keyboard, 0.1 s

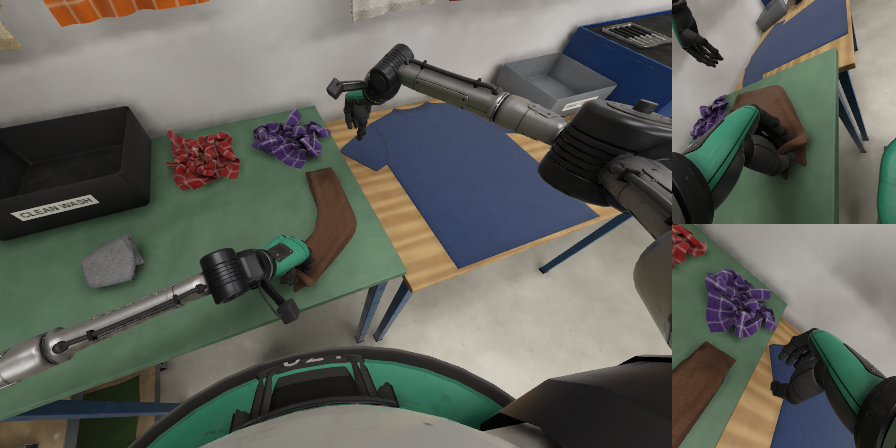R 52 430 588, 1 100 1, -34 0 94, 34, tips 15 22 124, 21 72 125, 4 71 125, -12 72 121, -27 74 109. L -77 546 245, 3 100 7, -60 8 -80, 15, tips 15 -29 125, 21 -59 126, 4 -58 126, -12 -58 122, -28 -60 110. Base. Head -9 54. Camera 1424, 0 82 57, 100 0 0

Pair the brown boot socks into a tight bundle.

R> x1 L> x10 thumb 0 -2 0 index 0 2 0 middle 0 1 0 ring 0 2 0 little 0 2 0
